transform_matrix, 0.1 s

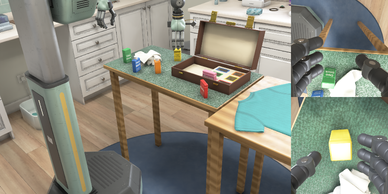R 611 -134 894, 0 0 -100, -78 -62 0, 52, tips 0 -36 145, 23 33 147, 0 33 147, -23 34 147. L 435 267 991, -1 0 -100, 100 2 -1, 46, tips 0 33 145, 23 -31 147, 0 -32 147, -23 -31 147. Base. Camera -584 -1195 1462, 57 66 -49, 73 -68 -8
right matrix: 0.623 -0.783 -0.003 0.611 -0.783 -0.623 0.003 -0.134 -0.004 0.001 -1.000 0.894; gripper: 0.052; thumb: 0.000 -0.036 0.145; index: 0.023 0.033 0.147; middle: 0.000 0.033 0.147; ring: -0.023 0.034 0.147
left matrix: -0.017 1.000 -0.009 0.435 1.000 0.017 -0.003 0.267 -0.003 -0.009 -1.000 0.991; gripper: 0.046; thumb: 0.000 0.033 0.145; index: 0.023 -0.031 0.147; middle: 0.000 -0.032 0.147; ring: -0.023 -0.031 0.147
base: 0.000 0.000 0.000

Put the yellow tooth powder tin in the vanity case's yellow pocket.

right matrix: 0.623 -0.782 -0.002 0.606 -0.782 -0.623 0.002 -0.131 -0.003 0.000 -1.000 0.874; gripper: 0.034; thumb: 0.000 -0.029 0.145; index: 0.023 0.027 0.147; middle: 0.000 0.027 0.147; ring: -0.023 0.027 0.147
left matrix: -0.015 1.000 -0.009 0.435 1.000 0.015 -0.002 0.267 -0.002 -0.009 -1.000 0.991; gripper: 0.047; index: 0.023 -0.032 0.147; ring: -0.023 -0.032 0.147
